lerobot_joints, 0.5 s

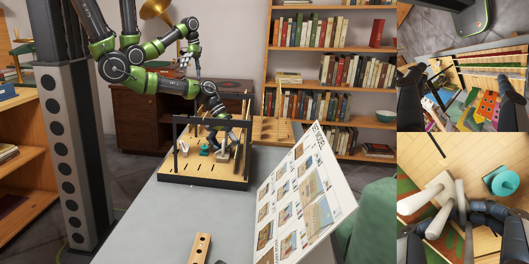R joints -29 11 66 -44 -58 -105, 541 -52 31, 7 -4 -100, -88 48 -8, 22, tips 0 -20 129, 12 19 131, -12 19 130. L joints 47 -7 125 7 -106 -151, 318 379 249, 0 -56 -83, 36 77 -53, 126, tips 0 75 146, 12 -74 147, -12 -75 147. Torso joints 783. Base. Camera 658 -1084 529, -19 91 -38, 98 20 0
{"right_j1.pos": -29.0, "right_j2.pos": 11.3, "right_j3.pos": 65.6, "right_j4.pos": -44.4, "right_j5.pos": -58.1, "right_j6.pos": -104.5, "right_grip.pos": 17, "right_thumb_x.pos": 0.0, "right_thumb_y.pos": -19.9, "right_thumb_z.pos": 129.3, "right_index_x.pos": 11.5, "right_index_y.pos": 19.1, "right_index_z.pos": 130.7, "right_middle_x.pos": -11.5, "right_middle_y.pos": 18.8, "right_middle_z.pos": 130.2, "left_j1.pos": 47.2, "left_j2.pos": -7.2, "left_j3.pos": 124.9, "left_j4.pos": 7.3, "left_j5.pos": -105.7, "left_j6.pos": -151.4, "left_grip.pos": 100, "left_thumb_x.pos": 0.0, "left_thumb_y.pos": 75.1, "left_thumb_z.pos": 145.8, "left_index_x.pos": 11.5, "left_index_y.pos": -73.8, "left_index_z.pos": 146.6, "left_middle_x.pos": -11.5, "left_middle_y.pos": -74.5, "left_middle_z.pos": 146.7, "t1.pos": 782.8, "forward.pos": 0.0, "left.pos": 0.0, "turn_left.pos": 0.0}

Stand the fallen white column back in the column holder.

{"right_j1.pos": -29.0, "right_j2.pos": 11.5, "right_j3.pos": 65.1, "right_j4.pos": -44.6, "right_j5.pos": -57.9, "right_j6.pos": -104.2, "right_grip.pos": 10, "right_thumb_x.pos": 0.0, "right_thumb_y.pos": -14.9, "right_thumb_z.pos": 129.3, "right_index_x.pos": 11.5, "right_index_y.pos": 14.2, "right_index_z.pos": 130.6, "right_middle_x.pos": -11.5, "right_middle_y.pos": 14.5, "right_middle_z.pos": 130.8, "left_j1.pos": 47.1, "left_j2.pos": -7.2, "left_j3.pos": 124.9, "left_j4.pos": 7.3, "left_j5.pos": -105.7, "left_j6.pos": -151.3, "left_grip.pos": 100, "left_thumb_x.pos": 0.0, "left_thumb_y.pos": 75.2, "left_thumb_z.pos": 145.8, "left_index_x.pos": 11.5, "left_index_y.pos": -73.9, "left_index_z.pos": 146.6, "left_middle_x.pos": -11.5, "left_middle_y.pos": -74.5, "left_middle_z.pos": 146.8, "t1.pos": 782.7, "forward.pos": 0.1, "left.pos": 0.0, "turn_left.pos": 0.0}
